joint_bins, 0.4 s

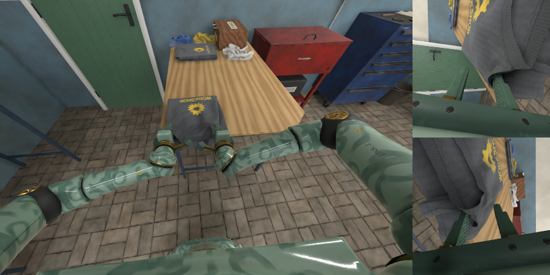R joints 81 25 -117 108 21 -101 58, 559 -90 837, 94 2 -35, 35 -2 94, 43. L joints 51 32 -78 109 4 -90 22, 570 116 848, 94 2 -35, -35 0 -94, 43. Torso joints 275. Base. Head -5 52. Camera 167 -7 1302, 61 -5 -79, -9 -100 0

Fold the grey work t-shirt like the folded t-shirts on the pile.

130 127 129 125 129 133 125 101 132 127 127 121 128 134 128 100 128 128 128 128 128 128
